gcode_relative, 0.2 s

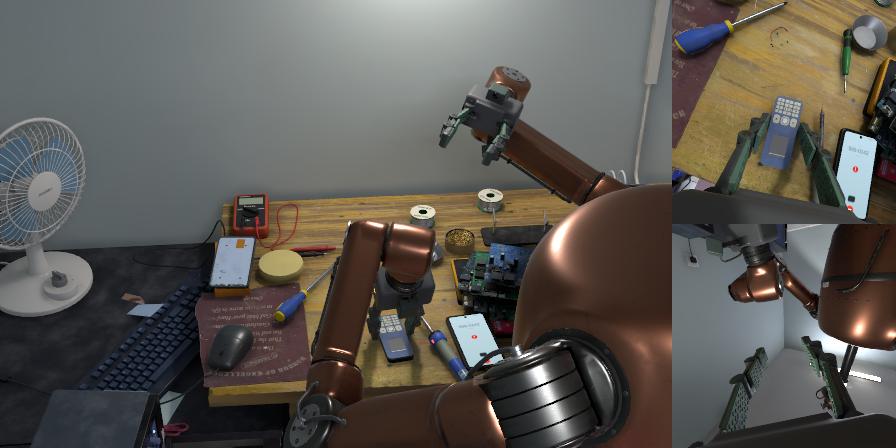R 508 -225 371, -36 93 12, -91 -32 -25, 62. L 568 -108 31, 32 -23 -92, -59 -81 0, 51. Camera -336 994 1230, 56 -60 -57, -74 -67 -2

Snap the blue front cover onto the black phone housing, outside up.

T2 G91 G1 X0.0 Y-0.1 Z0.0 A0.0 B0.0 C0.0 S61.6
